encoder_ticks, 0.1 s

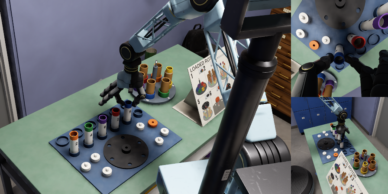R joints -2 48 19 99 -25 37 -40, 719 192 989, 0 -1 -100, 26 97 -1, 27, tips 0 -28 175, 30 119 162, 0 23 178, -30 119 162. Torso joints 666. Camera -465 525 2007, 74 -26 -62, -25 -96 10
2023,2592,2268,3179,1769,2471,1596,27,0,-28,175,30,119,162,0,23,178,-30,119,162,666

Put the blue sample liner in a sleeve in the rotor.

2040,2567,2289,3179,1770,2499,1593,12,0,-14,172,30,111,168,0,1,170,-30,111,168,666
